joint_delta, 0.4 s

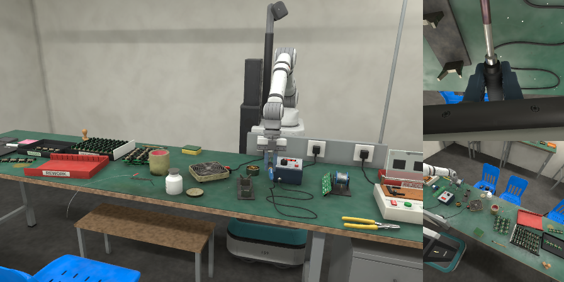R joints 94 49 77 3 41 -12, 17 -695 111, 2 -22 -98, 99 11 -1, 19. Torso joints 466. Base. Camera 67 -1831 569, -24 93 -30, 97 25 0

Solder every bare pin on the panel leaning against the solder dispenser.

R406473552453477684481 B500500500
